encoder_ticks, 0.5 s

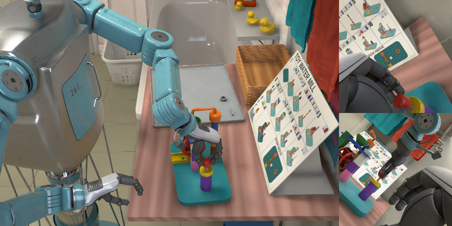R joints 40 74 -110 130 -80 -57 124, 310 -205 98, 60 30 -74, 66 34 67, 36, tips 15 21 125, 21 72 125, 5 73 126. L joints 78 -10 -93 67 40 -93 107, 507 -72 132, 0 -3 -100, -88 -47 1, 19, tips 15 -28 124, 22 -63 125, 4 -61 125. Torso joints 398. Base. Camera 578 -925 930, -16 79 -59, 98 18 -4
2501,2890,792,3528,1138,1399,3463,36,15,21,125,21,72,125,5,73,126,2930,1938,992,2813,2506,987,3267,19,15,-28,124,22,-63,125,4,-61,125,398,0,0,2048

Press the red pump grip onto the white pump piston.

2501,2890,792,3529,1138,1399,3463,36,15,21,125,21,73,125,4,72,125,2956,1937,1009,2812,2519,962,3242,27,15,-25,124,21,-67,125,3,-67,125,398,0,0,2048
